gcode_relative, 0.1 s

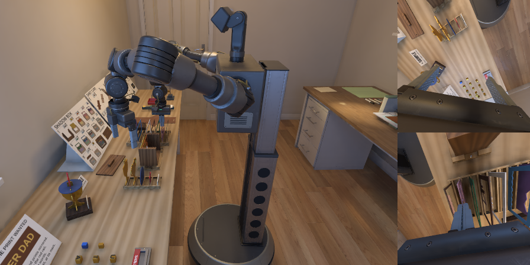R 450 -257 122, 0 0 -100, 100 6 0, 1. L 485 321 339, 0 0 -100, -77 63 0, 110. Base. Camera 187 1109 793, 2 -88 -47, -100 -3 1

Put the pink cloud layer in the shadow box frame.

T1 G91 G1 X0.1 Y0.4 Z17.4 A0.0 B0.0 C0.0 S0.0
